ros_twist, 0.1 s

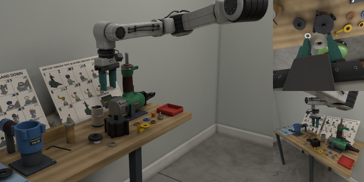R 757 284 212, 0 0 -100, 23 -97 0, 41. Camera -342 912 555, 79 -55 -28, -58 -81 -3

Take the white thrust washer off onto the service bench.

twist: {linear: {x: -0.110, y: 0.150, z: -0.139}, angular: {x: 0.00, y: 0.00, z: 0.00}}
gripper: {position: 0.031}
